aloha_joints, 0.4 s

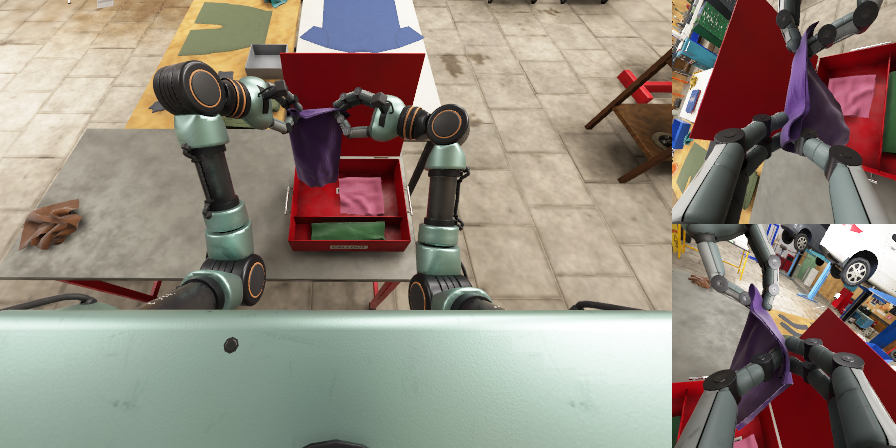R joints 19 -7 107 53 -77 10, 592 -9 1254, 49 84 -24, 80 -32 51, 0, tips 0 -7 143, 12 9 146, -12 8 145. L joints 25 -8 118 22 -100 13, 591 96 1257, 61 -49 -63, -77 -18 -61, 0, tips 0 9 147, 12 -4 147, -12 -3 147. Torso joints 896. Base. Head 0 63. Camera 117 0 1637, 45 0 -89, 0 -100 0
[0.442, -0.141, 2.060, 0.380, -1.741, 0.225, 0.00, 0.000, 0.009, 0.147, 0.012, -0.004, 0.147, -0.012, -0.003, 0.147, 0.324, -0.127, 1.866, 0.933, -1.340, 0.183, 0.00, 0.000, -0.007, 0.143, 0.012, 0.009, 0.146, -0.012, 0.008, 0.145, 0.896, 0.000, 0.000, 0.000, 0.001, 1.101]

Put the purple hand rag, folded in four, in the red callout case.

[0.416, -0.150, 2.076, 0.371, -1.735, 0.214, 0.00, 0.000, -0.006, 0.139, 0.012, 0.007, 0.142, -0.012, 0.008, 0.142, 0.303, -0.125, 1.880, 0.938, -1.337, 0.175, 0.00, 0.000, 0.001, 0.140, 0.012, 0.002, 0.143, -0.012, 0.002, 0.143, 0.896, 0.000, 0.000, 0.000, -0.001, 1.100]
